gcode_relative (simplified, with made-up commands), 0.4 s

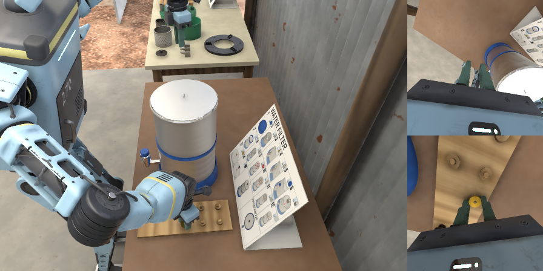R 413 -249 30, 0 1 -100, 57 -82 -1, 27. L 418 246 431, 0 0 -100, 43 -90 0, 20. Base. Camera 461 -796 962, 3 72 -69, 100 -5 -1

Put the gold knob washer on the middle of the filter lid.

T1 G91 G1 X0.1 Y0.0 Z6.0 A0.0 B0.0 C0.0 S22.6
